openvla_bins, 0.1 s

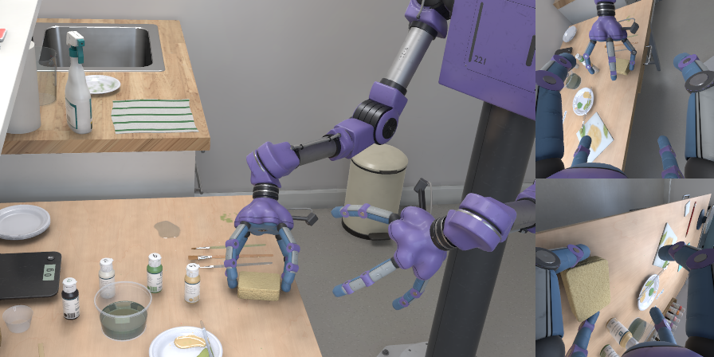R -17 222 1652, -6 96 -29, -68 -25 -69, 149, tips 0 -86 179, 83 0 179, 0 83 179, -84 0 179. L 200 156 1466, -60 31 74, 58 -47 67, 195, tips 0 110 179, 110 0 179, 0 -110 179, -110 0 179. Camera 1060, 7 -87 -48

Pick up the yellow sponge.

128 128 129 128 128 128 186 128 128 128 128 128 128 128 128 128 129 128 128 128 128 128 128 128 128 255 128 128 128 128 128 128 128 128 128 128 128 128
